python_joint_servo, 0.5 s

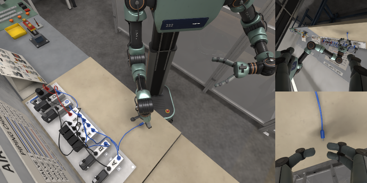R joints 8 -1 91 2 -102 160, 446 -225 902, -5 5 -100, -94 -35 2, 24, tips 0 -21 129, 12 20 130, -12 20 130. L joints -15 50 115 -63 86 26, 295 184 1132, -23 -91 -35, 93 -10 -36, 126, tips 0 75 145, 12 -74 147, -12 -74 147. Torso joints 878. Base. Camera 751 -325 1780, -50 8 -86, 12 99 2
right.servo_j([0.141, -0.010, 1.587, 0.041, -1.777, 2.798])
right.gripper.move(0.024)
right.move_thumb(0.000, -0.021, 0.129)
right.move_index(0.012, 0.020, 0.130)
right.move_middle(-0.012, 0.020, 0.130)
left.servo_j([-0.254, 0.868, 2.009, -1.096, 1.509, 0.460])
left.gripper.move(0.126)
left.move_thumb(0.000, 0.075, 0.145)
left.move_index(0.012, -0.074, 0.147)
left.move_middle(-0.012, -0.074, 0.147)
torso.move(0.878)
base.move(0.000, 0.000, 0.000)

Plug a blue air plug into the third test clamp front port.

right.servo_j([0.140, -0.008, 1.590, 0.045, -1.778, 2.798])
right.move_index(0.012, 0.021, 0.130)
right.move_middle(-0.012, 0.021, 0.130)
left.servo_j([-0.255, 0.869, 2.015, -1.097, 1.504, 0.463])
base.move(-0.014, -0.011, 0.000)
